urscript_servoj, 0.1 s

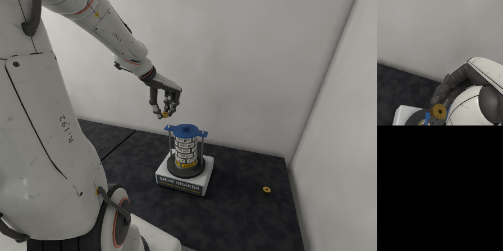R joints -28 -6 122 -48 47 51, 538 174 345, -1 1 -100, 98 -22 -1, 22, tips 22 46 176, 33 87 177, 9 90 177, -14 60 80, -31 60 73. Torso joints 583. Base. Camera -13 -227 671, 77 39 -50, 45 -89 0
servoj([-0.4827, -0.1046, 2.1226, -0.8442, 0.8248, 0.8911])
rq_move(215)
set_thumb([0.022, 0.046, 0.176])
set_index([0.033, 0.087, 0.177])
set_middle([0.009, 0.090, 0.177])
set_ring([-0.014, 0.060, 0.080])
set_little([-0.031, 0.060, 0.073])
set_torso([0.583])
set_base([0.000, 0.000, 0.0000])

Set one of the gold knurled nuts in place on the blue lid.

servoj([-0.4476, -0.1202, 2.1310, -0.8397, 0.8279, 0.8653])
rq_move(242)
set_thumb([0.023, 0.069, 0.169])
set_index([0.032, 0.077, 0.174])
set_middle([0.008, 0.077, 0.172])
set_ring([-0.014, 0.060, 0.079])
set_little([-0.030, 0.059, 0.073])
